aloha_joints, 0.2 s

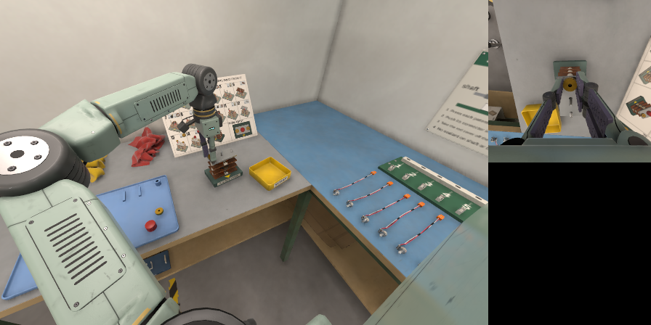R joints -25 112 87 89 68 93 -155, 720 -205 926, 0 0 -100, 100 0 0, 22. Torso joints 581. Base. Camera 229 -43 1319, 65 -39 -65, -52 -86 0
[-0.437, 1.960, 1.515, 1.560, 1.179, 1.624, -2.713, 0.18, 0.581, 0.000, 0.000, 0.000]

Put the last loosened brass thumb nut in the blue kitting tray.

[-0.438, 1.963, 1.516, 1.561, 1.177, 1.622, -2.733, 0.08, 0.581, 0.000, 0.000, 0.000]
